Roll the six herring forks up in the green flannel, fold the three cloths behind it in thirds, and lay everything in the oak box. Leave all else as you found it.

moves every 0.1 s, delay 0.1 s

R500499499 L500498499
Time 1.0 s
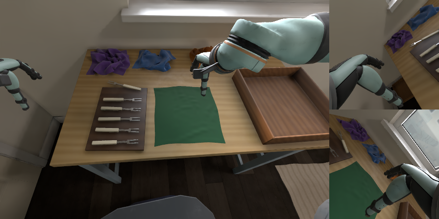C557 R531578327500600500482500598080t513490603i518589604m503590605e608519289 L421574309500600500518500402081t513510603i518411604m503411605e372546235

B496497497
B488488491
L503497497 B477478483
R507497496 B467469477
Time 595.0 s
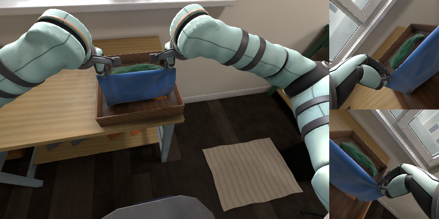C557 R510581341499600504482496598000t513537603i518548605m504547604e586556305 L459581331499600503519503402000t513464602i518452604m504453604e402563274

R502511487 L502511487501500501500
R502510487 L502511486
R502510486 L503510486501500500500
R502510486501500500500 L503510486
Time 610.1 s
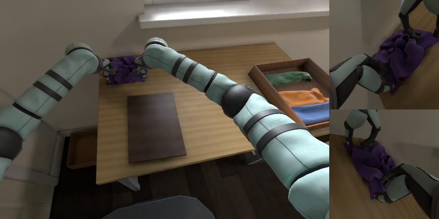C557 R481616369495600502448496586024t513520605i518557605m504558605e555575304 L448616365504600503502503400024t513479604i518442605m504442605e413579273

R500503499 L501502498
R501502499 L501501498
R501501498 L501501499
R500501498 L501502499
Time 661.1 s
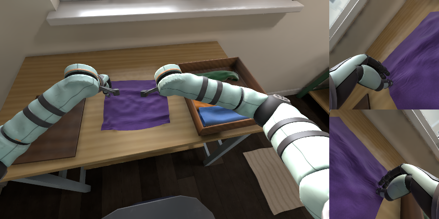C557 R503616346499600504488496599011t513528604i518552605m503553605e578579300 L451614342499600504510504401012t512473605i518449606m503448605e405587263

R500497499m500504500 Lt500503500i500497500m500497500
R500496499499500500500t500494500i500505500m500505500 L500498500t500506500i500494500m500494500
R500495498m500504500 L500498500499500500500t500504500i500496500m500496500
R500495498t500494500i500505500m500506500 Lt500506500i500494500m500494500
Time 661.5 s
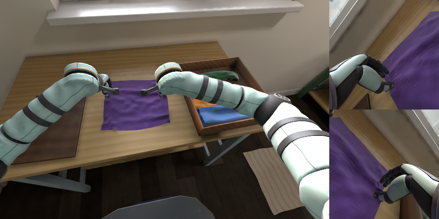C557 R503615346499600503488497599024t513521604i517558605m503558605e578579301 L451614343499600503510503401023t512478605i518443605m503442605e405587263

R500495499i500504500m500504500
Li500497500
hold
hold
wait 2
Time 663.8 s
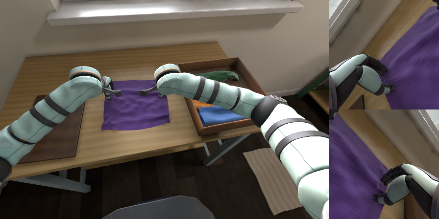C557 R502619349499600503488497599033t513516604i517562605m503562605e576580301 L452619344499600503511503401033t512483604i518438605m503438605e406588264

Lt501502500
Rt500500501
hold
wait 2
L500500499
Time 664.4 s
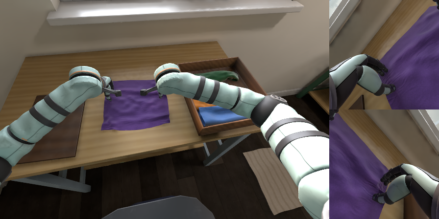C557 R502619349499600502488498599033t512516605i517562605m503562605e577580301 L452619344499600502510502401034t513484604i518438605m503438605e406588263

R501501499 L500501499
hold
R500502500 L501502499t501501501
R500502500t500499499 Lt501502501
Rt500499499 L500502500
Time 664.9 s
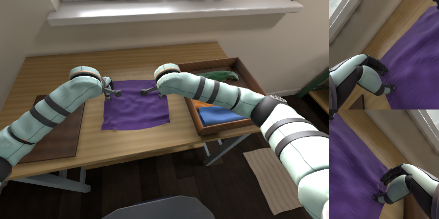C557 R502619349499600502488498599033t513516605i517562605m503562605e576580301 L452619344499600502511502401033t512483604i518438605m503438605e406588264

hold
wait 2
Lt501498500i500502500m500501500
R500502500t500505500i500497500m500498500 Lt501493499i500504499m500503499
Rt501510499i500494499m500496499 Lt501489498i500507499m500504499
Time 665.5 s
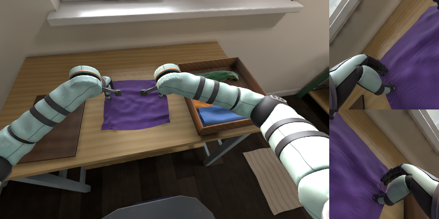C557 R502619349499600502488498599033t513516604i517562605m503562605e576580301 L451619344500600502510502401033t513484605i518438605m503438605e406588264

Rt501512498i500493499 Lt501488498m500504499
Rt501511498i500494499m500496499 Lt501489498i499506499m500504499
Rt501508499i500495500m500496500 L500502501
Ri500496500 Lt500498500i500502500
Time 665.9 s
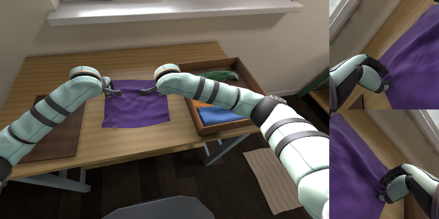C557 R502619349499600502488498599017t513527602i517555604m503558604e576580301 L452619344499600502510502401015t513472602i518445604m503443604e406588264

R500502499t500502500i500498500 Lt500502501i500500501m500501501
Rt499499501m500498500 Lt499504501i500499501
Rt499498501 L501502499
Rt499496502i500501501m500499501 Lt499504501m500501500
R501503499 L500503499
Li501498501
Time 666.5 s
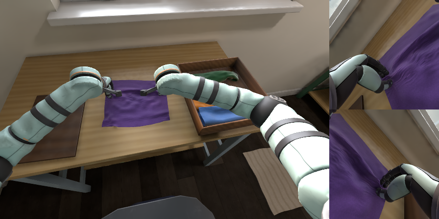C557 R502619350499600503488497599011t513530603i517553604m503554604e576580301 L452619345499600503511503401014t513472603i517447604m503444604e406588264

R501503500t499494501i500502500m500501500 Lt500505502m500500501
Rt499492501i500504500m500503500 Lt500506502i500497501m500498501
Ri500504501m500503501 Lt500507502i500496501
R500502499t499491502i500504501m500503501
Rt499491502m500503501 Lt500509502i500496501
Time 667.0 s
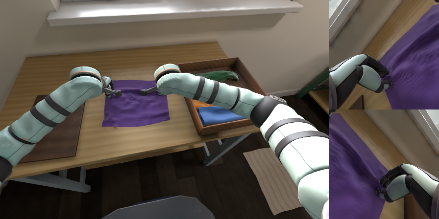C557 R502619350499600503488497599014t513528603i517555604m503555604e576580301 L452619345500600503511503401015t513472603i517446605m503444605e406588264

R500503500t500497501i500501500m500501500 L500503500t499508502i500498501m500500501
Rt500502500i500497499m500499500 Li500498500
Rt501507499i500494499m500497500 Lt499508502m501501500
R501502500t501510498i500493498m500496499 L500503499
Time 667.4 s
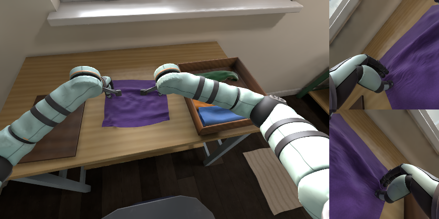C557 R502619350499600503488497599018t513525603i517556605m503557605e576580301 L451619345499600503510503401018t513475604i517444606m503444606e406588264

Lt500502501i500502500m500501500
R500502500i500496499m500497499 L500503499t500496499i500506499m500503499
Rt500503499m500498500 L500502499t501491497i500509498m500504498
Rt500501500 Lt501489497i500508498m500505499
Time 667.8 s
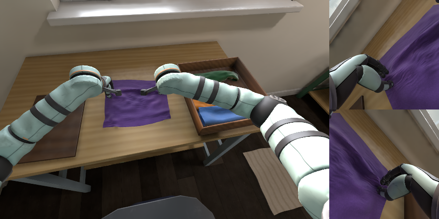C557 R502620350499600503488497599004t514534602i517549603m503553603e576580301 L452619345499600502510502401017t513474604i517445605m504445605e406588264

R500502499 Lt501492498m500503499
Rt500498501i500501501m500500501 L500501500t500497499
Rt500497501i500502501 L500502499t500501500i500500501
Rt499496501i500503501m500501501 Lt500503501i500499501m500499501
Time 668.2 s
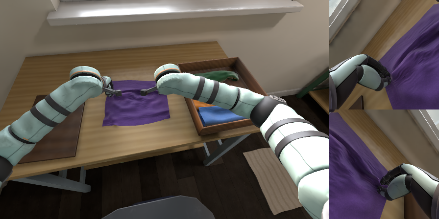C557 R502620350499600503488497599002t514535602i517548603m503552603e576580301 L451620345499600503510503401002t514466602i518452603m504449604e406588264

Rt499495502i500503501 Lt500504502i500498501
R500503499t499495502m500501501 Lt499504502
Rt500499501i500501501m500500501 L500503500t500501501i500499501m500500501
Rt500502500i500498500m500498501
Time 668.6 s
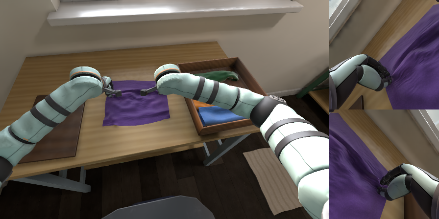C557 R502620350499600503488497599004t513533602i517549604m503552604e576580301 L451619345500600503510503401004t513467603i517451604m504449604e406588264

R500503500t500505499i500496499m500497500 Lt500498500i500502500m500502500
Ri500496499 Lt500494498i500504498m500503499
R500503500t500505498i500496499m500498500 L500503500t500493498i500505498m500503499
Rm500498500 L500503500
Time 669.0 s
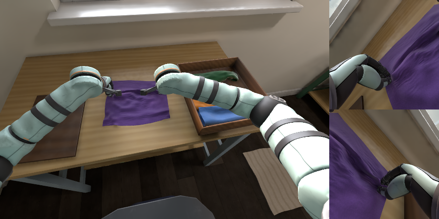C557 R502619350499600503488497599001t513535602i517547604m503550604e576580301 L451620345500600503510503401001t513466602i518453604m504451604e406588264

R500502500
Rm500498500 L500503500
Lm500502500
Lt501495498
hold
Rt500505498i500497499
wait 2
L500502499
R500500499 L500500499
R500497499 L500498500
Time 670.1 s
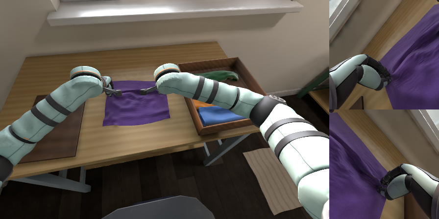C557 R502619350499600503488497599000t513535602i517547604m503549604e576580301 L452619345499600503510503401000t513465602i518453604m504452604e407588264

R501494499 L500494500
R501491499 L500491499
R500488499m500499500 L500487498
R500484499t501505499 L500484498
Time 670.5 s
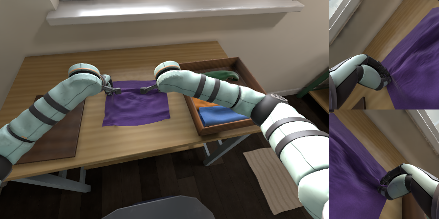C557 R502617350499600502488497599000t513535602i518547604m503548604e576579301 L452617345499600502510502401000t513465602i518453604m504453604e407587264

R500481499500499500500 L501481498500499500500
R500479500i500496499 L501479498
R500478500m500499500 L500478498500499500500
R501476499499499500500t500505498 L500476498500499500500
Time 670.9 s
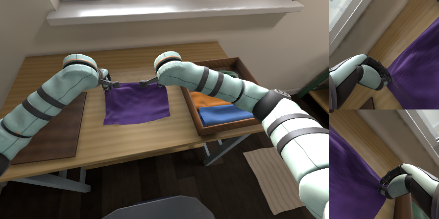C557 R502609350499600503487497599000t514536602i518547604m503548604e576576302 L452609344499600503511503401000t513465602i518453604m504453604e406585266

R500474498500498500500t500506498m500498500 L501474497500498500500
R500473498i499495498 L501472496500498500500
R501470499500499500500 L501471495500498500500
R501469498m500499499 L501469494500498500500
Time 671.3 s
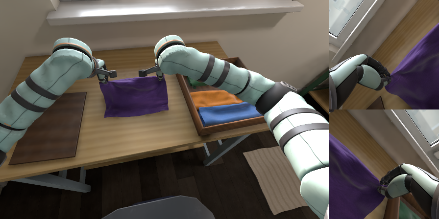C557 R502598350499600503485497599000t513536603i518547604m503546604e576571304 L452598343499600503514503401000t513465602i518453604m504453604e406581268

R501468498500498500500 L501468494499498500500
R500467498 L501468495499498500500
R500467499 L501467496500498500500
R500467499499499499500t501506498 L501466496
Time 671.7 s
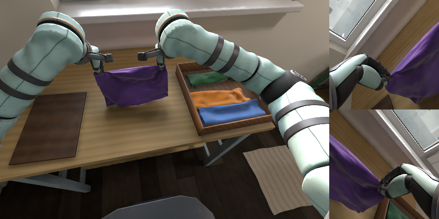C557 R502584349499600503483497599000t513536603i517547604m503546604e576563307 L452584341500600502517502402000t513465602i518453604m504453604e406574272

R501467499 L500466496
R500466499 L501466497499499500500
R500465498 L501466497
R501464499499499500500 L500465497499499500500
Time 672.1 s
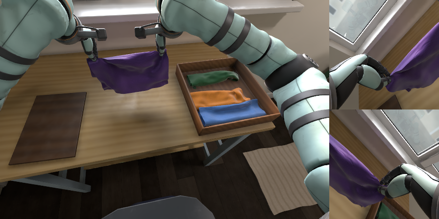C557 R502570350500600502482498598000t513536603i517547604m503546604e575554309 L452570340500600502519502402000t513465602i518453604m504453604e406564276

R501467499 L501467497
R500474499 L501473498499500500500
R500483499 L500482498
R500491499 L500492499
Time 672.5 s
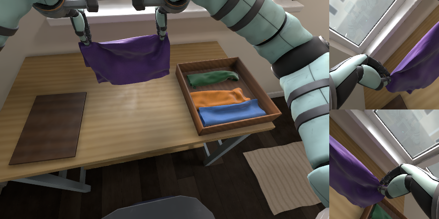C557 R502557350500600501481499598000t513536603i517547604m503546604e574544310 L452557340500600500519500402000t513465602i518453604m504453604e406553279

hold
hold
R500499498
hold
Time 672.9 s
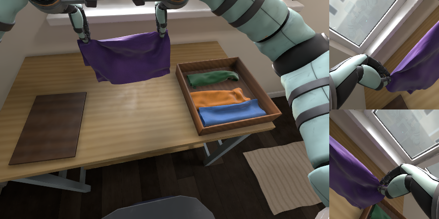C557 R502556350500600501481499598000t513536603i517547604m503546604e573543310 L452557340500600500519500402000t513465602i518453604m504453604e406551279

hold
hold
hold
hold
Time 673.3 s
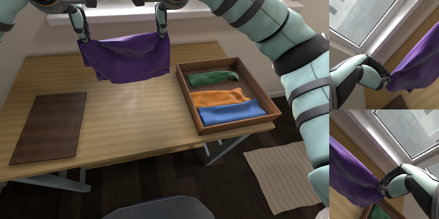C557 R502556349500600501481499598000t513536603i517547604m503546604e573543310 L452557340500600500519500402000t513465602i518453604m504453604e406551279

hold
hold
hold
hold
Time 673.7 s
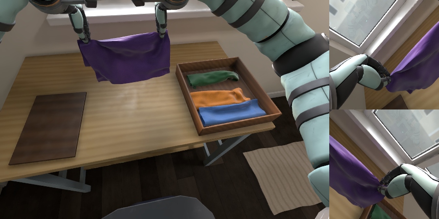C557 R502556349500600501481499598000t513536603i517547604m503546604e573543310 L452557340500600500519500402000t513465602i518453604m504453604e406551279

hold
B499495500
B499485500
B498474501
B497464501
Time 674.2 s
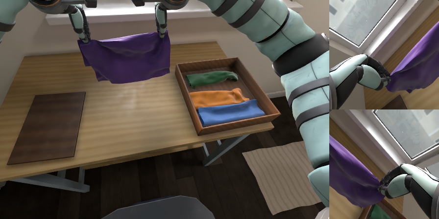C557 R503556349501600501481499598000t513536603i517547604m503546604e575543310 L453557340500600500519500402000t513465602i518453604m504453604e408551279

B495455501
B495448501
B495442501
B494438501
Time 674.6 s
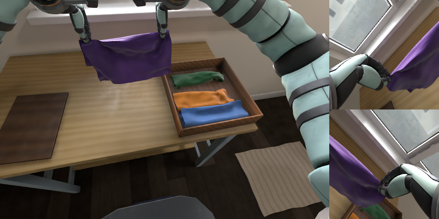C557 R503556349500600501481499598000t513536603i517547604m503546604e574543310 L453557340500600500519500402000t513465602i518453604m504453604e406551279

B493435501
B494434501
B494434501
B494437501
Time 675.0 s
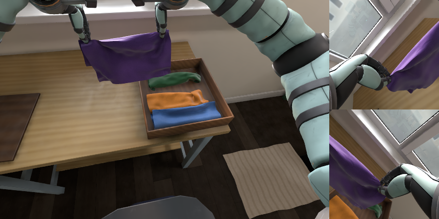C557 R502556349500600501481499598000t513536603i517547604m503546604e573543310 L452557340500600500519500402000t513465602i518453604m504453604e406551279

B494442501
B495448500
B496455500
B497464501
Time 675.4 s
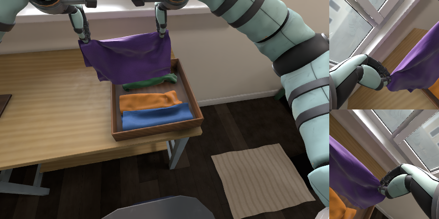C557 R502557349500600501481499598000t513536603i517547604m503546604e572543310 L452557340499600500519500402000t513465602i518453604m504453604e405551279

B497473501
B498484500
L497498497
hold
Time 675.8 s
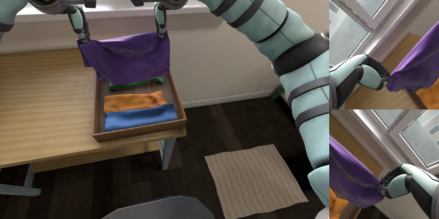C557 R502557349500600501481499598000t513536603i517547604m503546604e571543310 L452557340499600500519500402000t513465602i518453604m504453604e404552278

L497499498500500499500
hold
hold
hold
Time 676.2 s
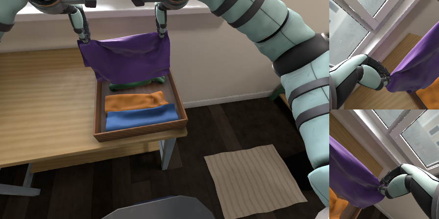C557 R502557349500600501481499598000t513536603i517547604m503546604e574543310 L453557340500600500519500402000t513465602i518453604m504453604e406551279

hold
hold
hold
hold
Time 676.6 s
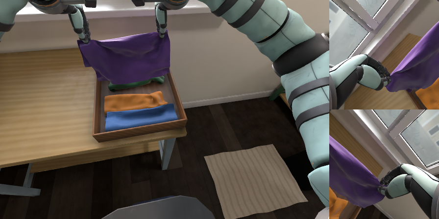C557 R502556349500600501481499598000t513536603i517547604m503546604e573543310 L452557340500600500519500402000t513465602i518453604m504453604e406551279

hold
hold
hold
hold
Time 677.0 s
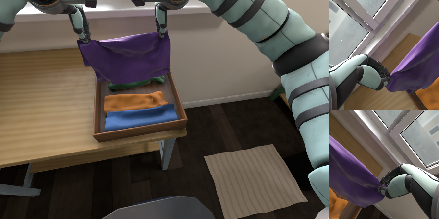C557 R502556349500600501481499598000t513536603i517547604m503546604e573543310 L452557340500600500519500402000t513465602i518453604m504453604e406551279

hold
hold
hold
R501505502 L501504502
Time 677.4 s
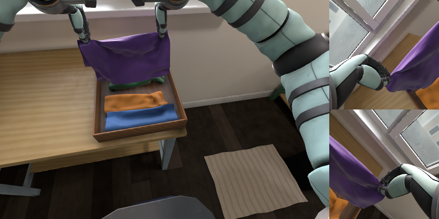C557 R502556349500600501481499598000t513536603i517547604m503546604e573543310 L452557340500600500519500402000t513465602i518453604m504453604e406551279

R502512506 L502512506
R503519509 L502519509500501500500
R503524510499501500500 L502523511
R502524509 L502523510
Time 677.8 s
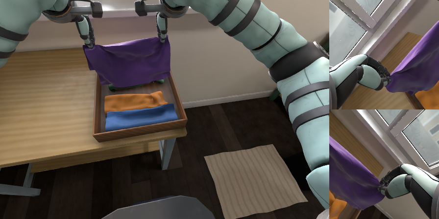C557 R503563353500600500482500598000t513536603i517547604m503546604e574547310 L453563343500600500518500402000t513465602i518453604m504453604e407556279

R501522507 L500521507
R500520505 L500519504
R500518503 L500518503
R500516502 L499517502
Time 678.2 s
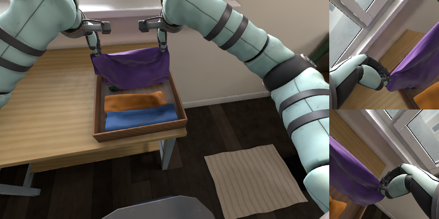C557 R503574356500600500482500598000t513536603i517547604m503546604e574554309 L453573347500600500518500402000t513465602i518453604m504453604e409563278

R500514501 L500514501
R500512498501500500500 L501512498501500500500e502514496
R501510494503500501500 L501510494502500500500
R502509489504500501500 L502509489503500501500
